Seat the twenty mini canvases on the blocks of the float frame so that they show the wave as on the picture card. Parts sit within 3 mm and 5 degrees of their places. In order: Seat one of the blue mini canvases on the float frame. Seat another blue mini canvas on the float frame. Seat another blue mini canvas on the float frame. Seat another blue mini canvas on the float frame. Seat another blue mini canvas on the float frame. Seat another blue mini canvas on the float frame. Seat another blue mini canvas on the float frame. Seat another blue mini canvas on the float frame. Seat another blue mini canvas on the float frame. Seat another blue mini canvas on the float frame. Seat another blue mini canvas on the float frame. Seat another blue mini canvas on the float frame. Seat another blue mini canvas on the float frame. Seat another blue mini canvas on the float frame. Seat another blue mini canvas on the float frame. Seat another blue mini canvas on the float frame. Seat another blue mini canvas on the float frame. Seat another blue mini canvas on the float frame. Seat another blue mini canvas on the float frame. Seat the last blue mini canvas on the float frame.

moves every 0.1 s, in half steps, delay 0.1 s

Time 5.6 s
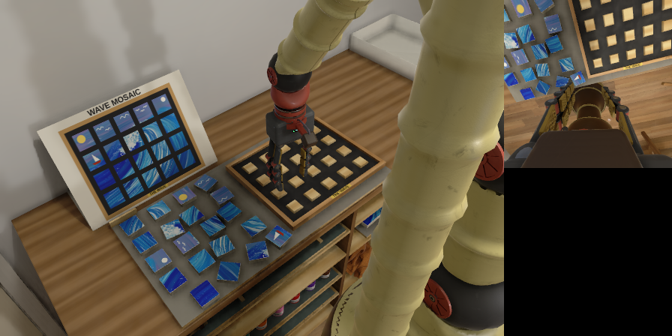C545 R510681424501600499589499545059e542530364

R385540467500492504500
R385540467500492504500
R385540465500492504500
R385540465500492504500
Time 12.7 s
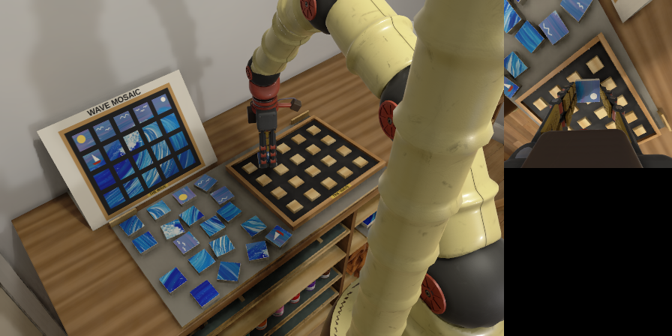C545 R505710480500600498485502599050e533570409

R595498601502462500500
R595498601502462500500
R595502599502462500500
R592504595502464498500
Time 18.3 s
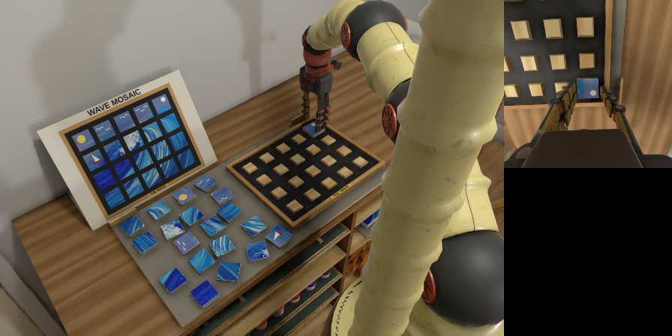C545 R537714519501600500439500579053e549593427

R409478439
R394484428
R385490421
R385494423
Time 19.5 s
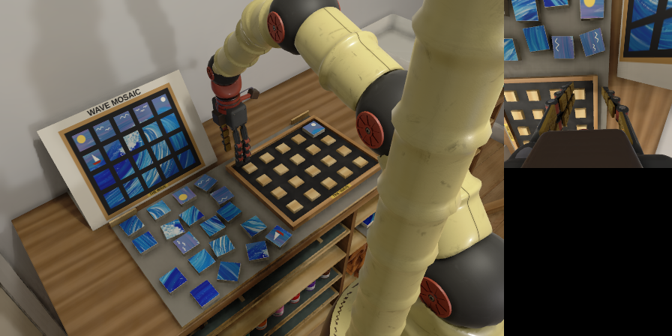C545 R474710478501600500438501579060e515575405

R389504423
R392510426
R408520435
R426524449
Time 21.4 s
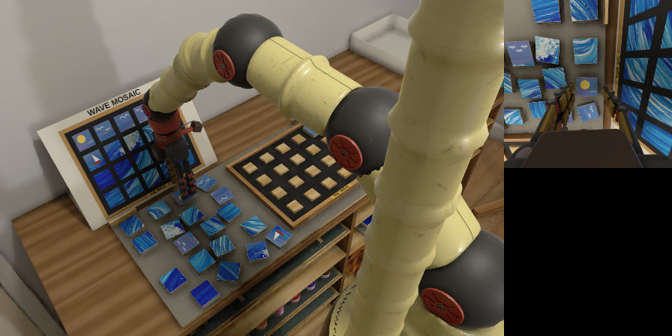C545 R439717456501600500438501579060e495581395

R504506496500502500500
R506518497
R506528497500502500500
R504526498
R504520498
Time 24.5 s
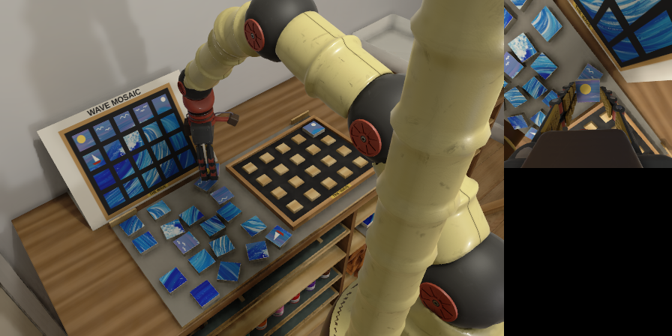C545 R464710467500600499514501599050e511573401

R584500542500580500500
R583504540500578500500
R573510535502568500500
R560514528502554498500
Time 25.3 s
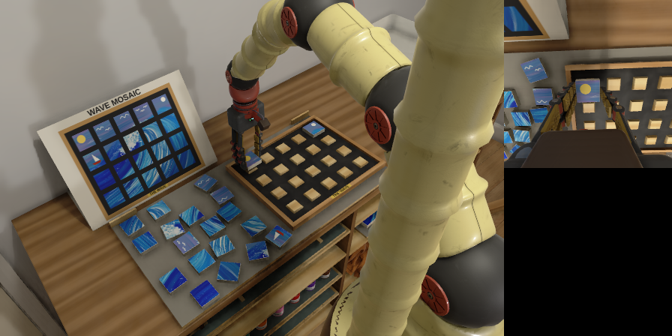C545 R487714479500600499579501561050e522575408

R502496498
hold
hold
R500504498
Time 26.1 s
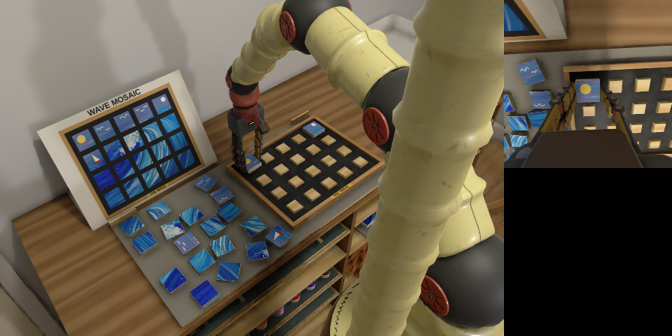C545 R487718479500600500579500561050e521576408

R504512498
R502510498
R502506498500500500510
R502506498
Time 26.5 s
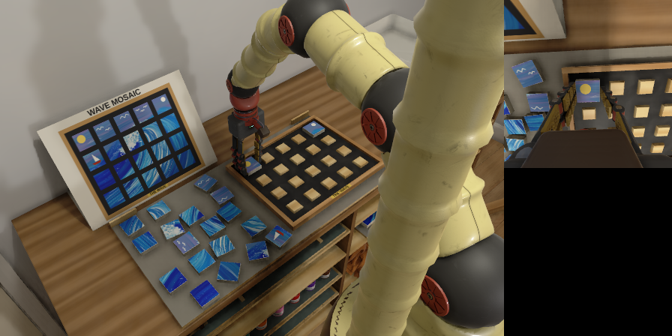C545 R487721479500600500579500561050e521579409

hold
hold
hold
R502496498500500500497
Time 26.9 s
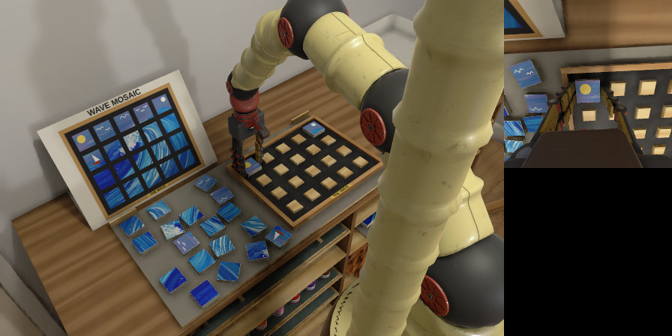C545 R487722479500600499579500561059e521579410

hold
hold
hold
hold
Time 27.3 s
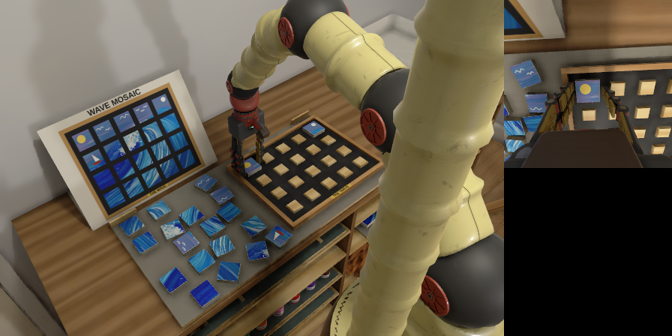C545 R487721479500600499579501561059e521579410

hold
R502478498
R502460498
R496450498500498502500
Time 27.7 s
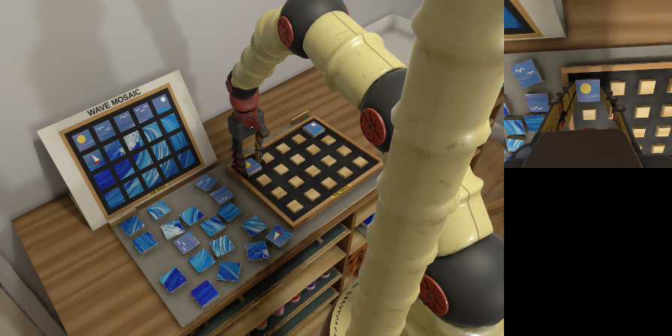C545 R487720479500600499579500561053e521579410

R487456491500496500506
R459464482500490500500
R430472471500484500500
R403484461500476500500
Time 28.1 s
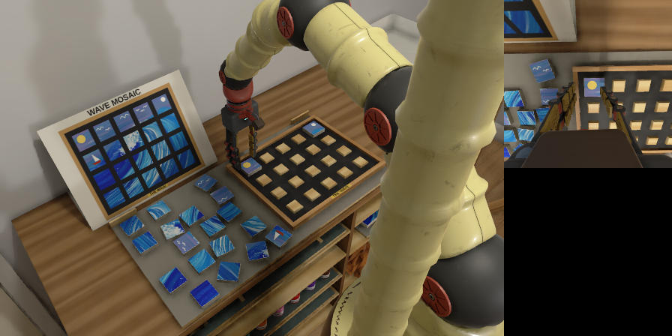C545 R479712476500600499575500566053e518573405

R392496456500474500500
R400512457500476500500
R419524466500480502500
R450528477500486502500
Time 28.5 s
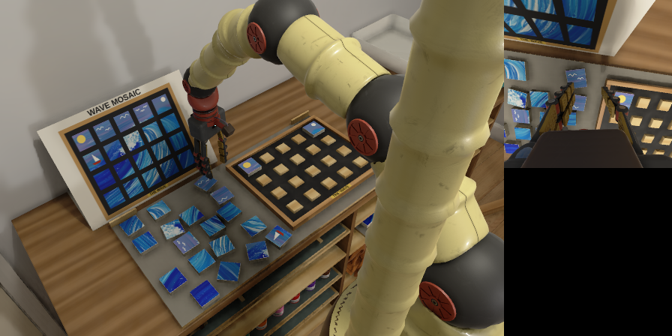C545 R460713469501600500564500576059e509576402

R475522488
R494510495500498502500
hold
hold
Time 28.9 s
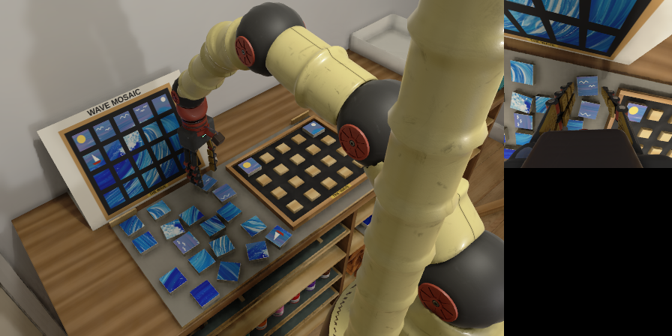C545 R455717467500600499561500579059e504580401

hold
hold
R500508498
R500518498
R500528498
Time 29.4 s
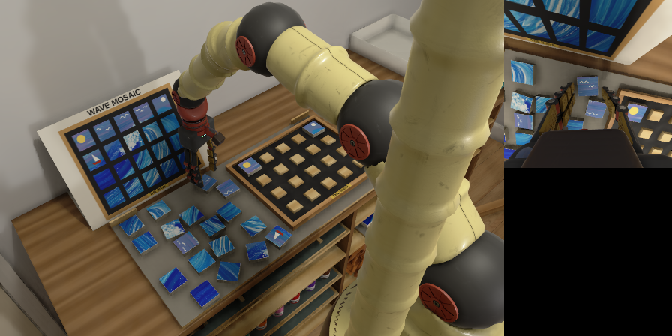C545 R455718467500600499561501579059e504581401

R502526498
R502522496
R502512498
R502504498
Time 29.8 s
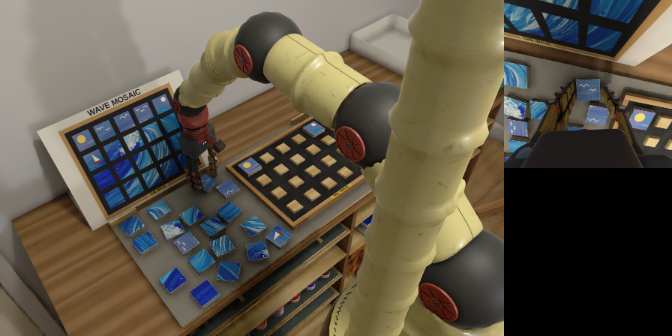C545 R455724466500600499561501579059e503585403

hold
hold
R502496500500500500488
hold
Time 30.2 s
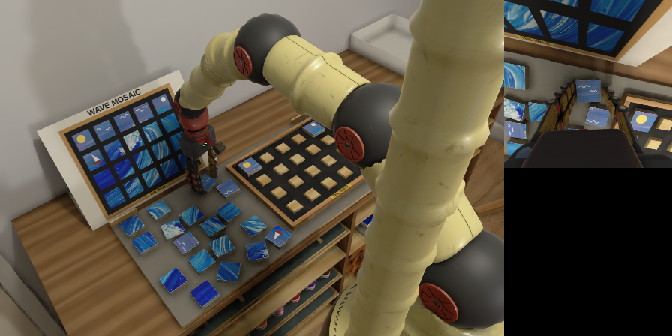C545 R455725466500600499561501579059e503586403

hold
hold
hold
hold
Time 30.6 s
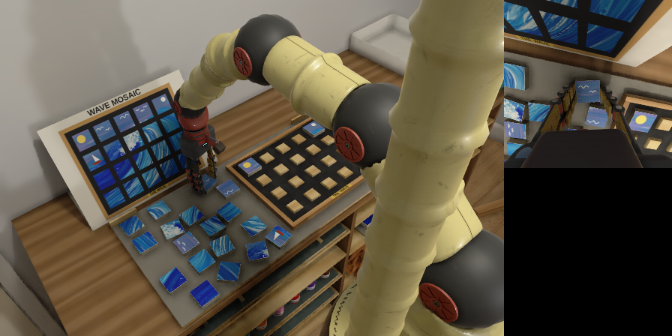C545 R455725467500600499561501579051e503586403

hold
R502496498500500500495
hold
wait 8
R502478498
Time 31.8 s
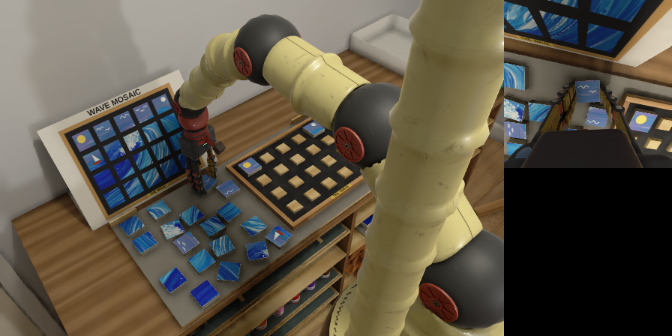C545 R455725467500600499561500579050e503586403

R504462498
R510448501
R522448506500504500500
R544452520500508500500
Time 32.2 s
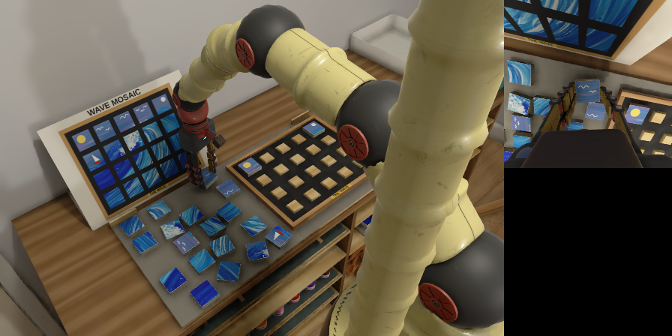C545 R456718467500600499561500579050e504582402

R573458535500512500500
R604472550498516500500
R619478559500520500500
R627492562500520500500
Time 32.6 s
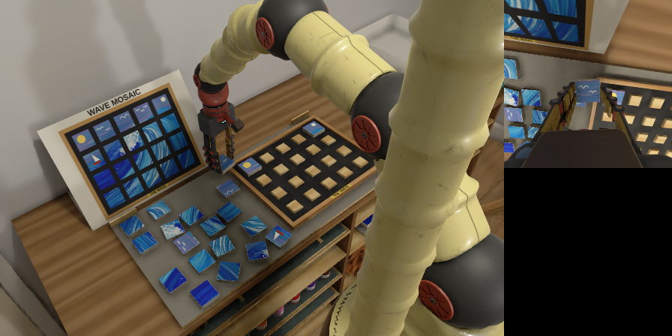C545 R474711476500600499569501572050e516575405

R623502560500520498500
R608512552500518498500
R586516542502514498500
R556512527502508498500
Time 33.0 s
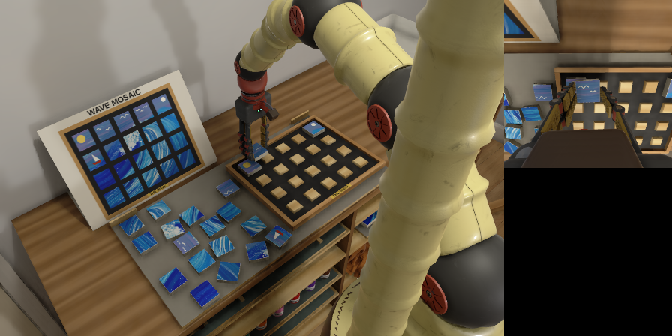C545 R494713486499600499577501563050e525576410

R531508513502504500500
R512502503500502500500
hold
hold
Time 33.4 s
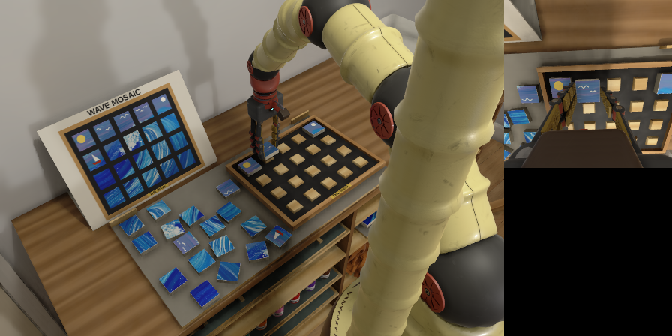C545 R500715489500600499579501561050e529577413

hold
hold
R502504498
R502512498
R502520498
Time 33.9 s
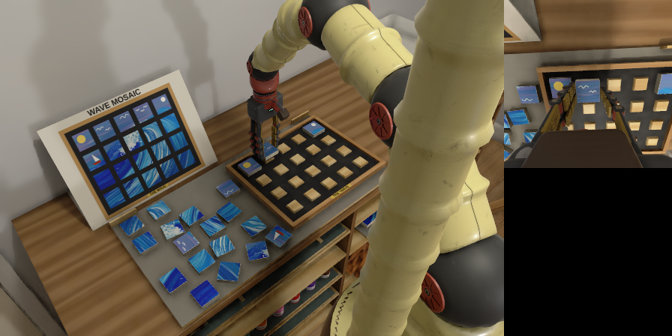C545 R500716489500600499579501561050e529578413

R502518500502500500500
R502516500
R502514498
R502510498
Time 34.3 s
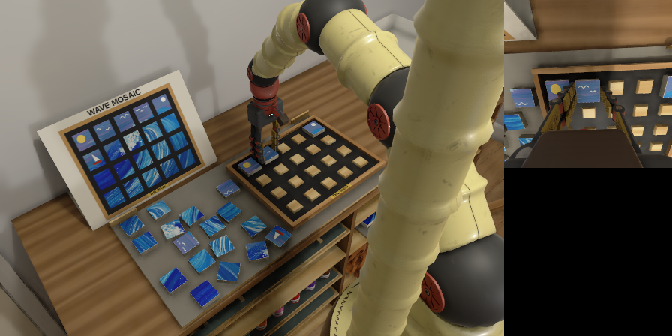C545 R500720489500600499579500561050e528581414

R502506498500500500510
R502502498
hold
hold
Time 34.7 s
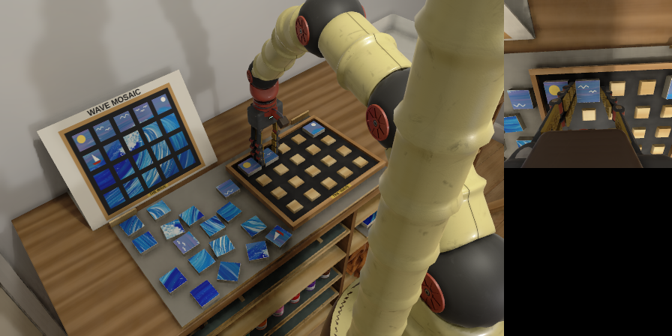C545 R500721489500600499579500561051e528582415

hold
R502496498500500500495
hold
hold
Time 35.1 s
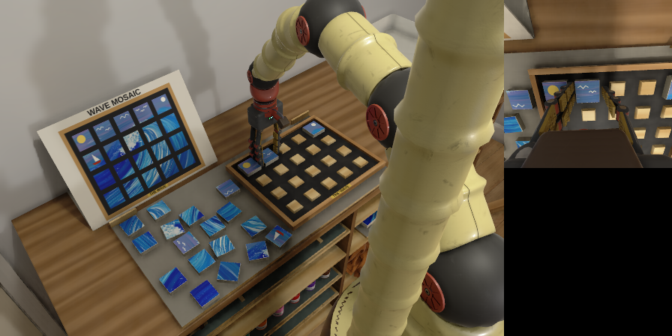C545 R500722489500600499579500561060e528582415

hold
hold
R502478500
R502462498
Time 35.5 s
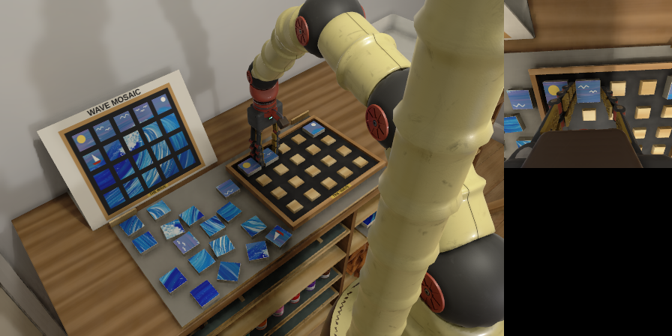C545 R500722489500600499579500561052e528582415

R496454496
R492462483500500500507
R471466465
R451470443500502500500
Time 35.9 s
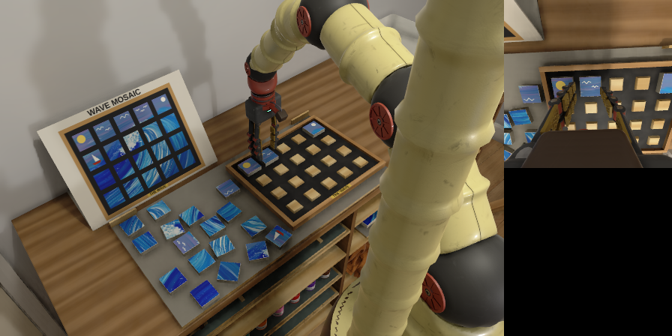C545 R498714487500600500579500561052e528577412

R431478419
R418486406500504500500
R413500398
R415508402498504502500
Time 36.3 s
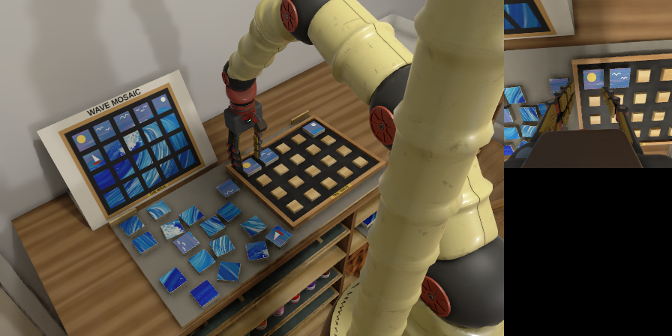C545 R483711471500600500580499559059e521570404

R428522413
R442524432
R464524456
R482516478
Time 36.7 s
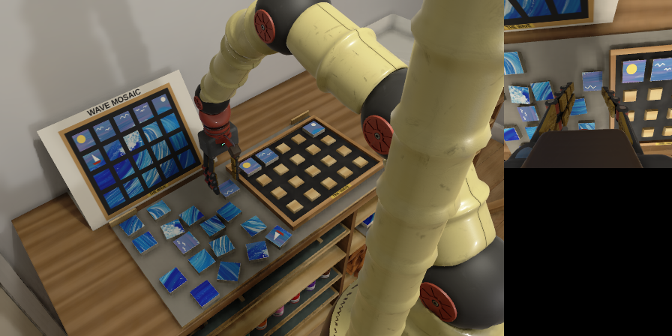C545 R468716454501600500581500558059e510569396

R497506492
R502500496
hold
hold
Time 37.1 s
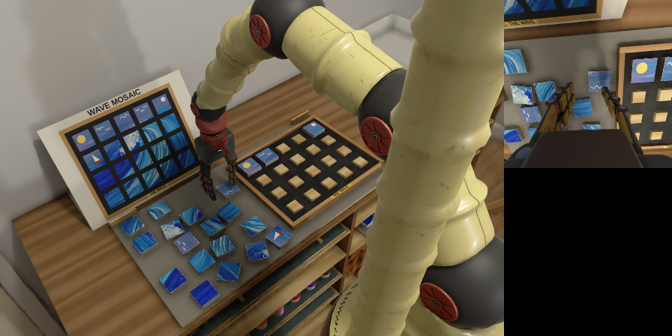C545 R467717453500600499581500558059e510570396

R502496500500506500500
R502496502500512500500
R504496504500528500500
R508496505500544500500
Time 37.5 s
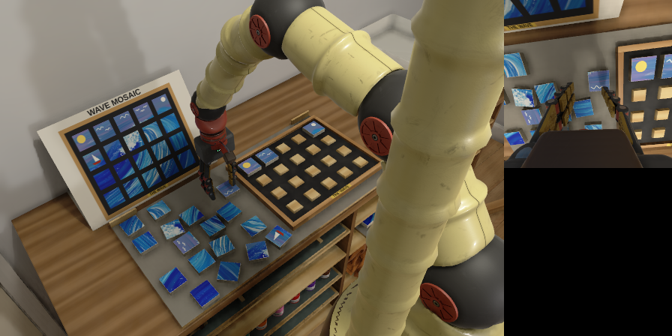C545 R467717454500600499584500554059e510570396

R509496507502562500500
R509496509502572502500
R507496509500578502500
R507496511500580500500
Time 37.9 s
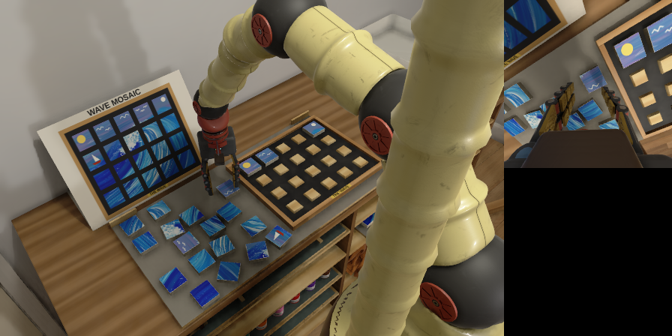C545 R469717456499600500600501505059e511570397

R507498511500580500500
R509498509500580500500
R509496509500580502500
R509494511500578502500
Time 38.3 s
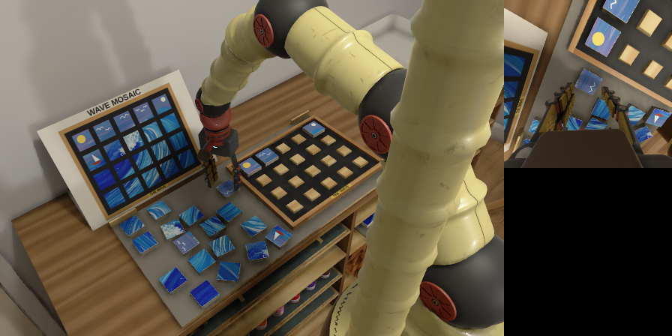C545 R470717458500600500590500457059e511571398

R507496509500568500500
R507496507500554500500
R504496502502534500500
R504496500502518500500
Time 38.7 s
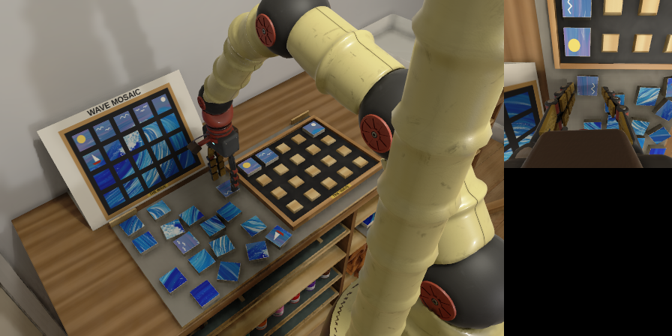C545 R471717460499600500562500422059e512572399

hold
R502496500500502500500
R502496500
hold
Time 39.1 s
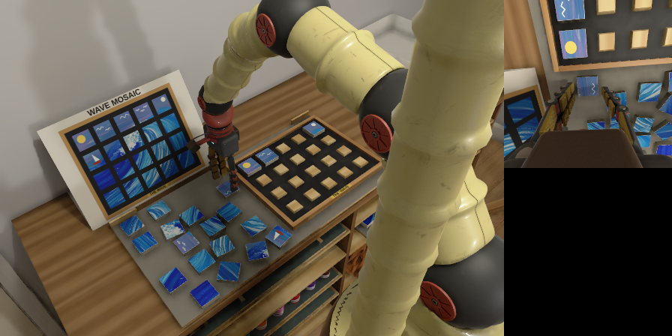C545 R471717460500600500558501419059e512571398

hold
hold
R502506498
R502518500500498500500
R502528498
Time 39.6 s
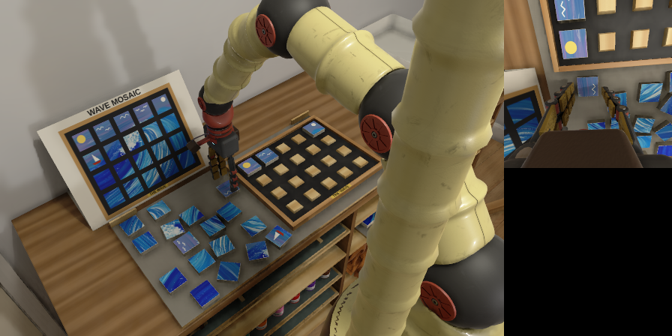C545 R471719460500600500559500419059e512573399

R502528500
R502522498
R502512500
hold
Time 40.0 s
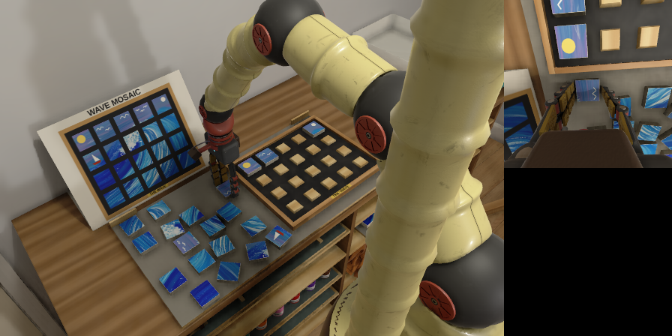C545 R471724460500600500559500419060e511576401

hold
R502496498
R502498498500500500488
hold
hold
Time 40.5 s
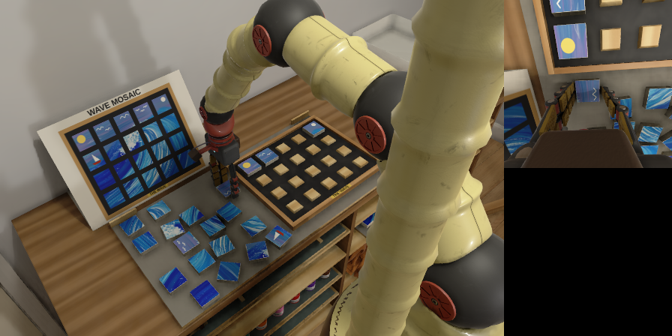C545 R471725460500600500559500419059e511577401

hold
hold
hold
R502496498500500502495
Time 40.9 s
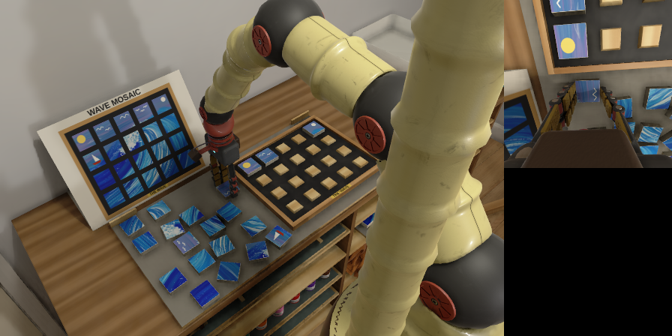C545 R471725460500600500559500419051e510577401

hold
hold
hold
R502478500
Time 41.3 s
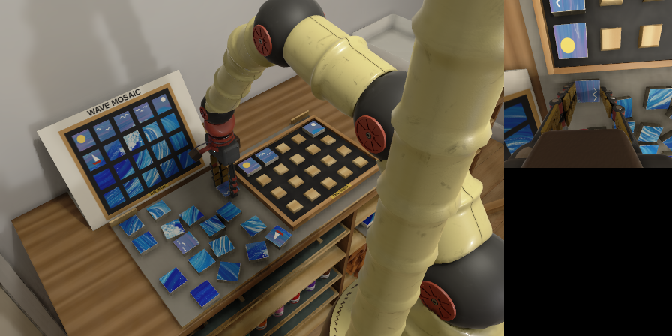C545 R471725460499600500559501419050e511577401

R502460500
R504446502500496500500
R510448503500488500500
R517454510500470500500
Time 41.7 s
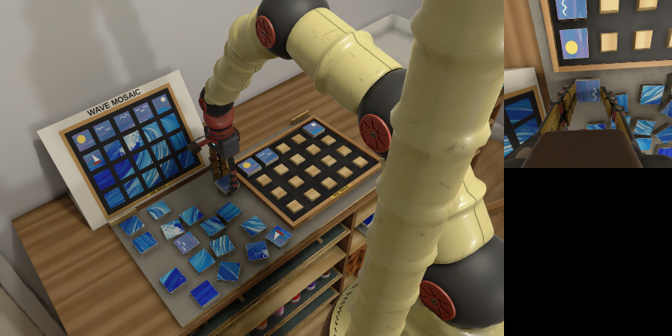C545 R471718460499600500561501421050e512572399

R524462518500452498500
R532472527500436498500
R537480536500424500500
R541488536500418500500
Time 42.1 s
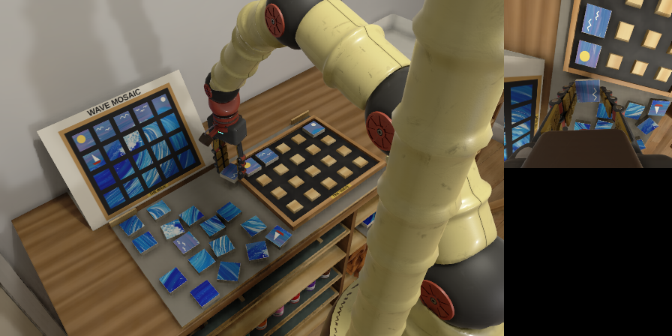C545 R476711465499600500585501447050e516568399

R541492536500416498500
R541496536500414498500
R541496536500414498500
R541498536500416500500
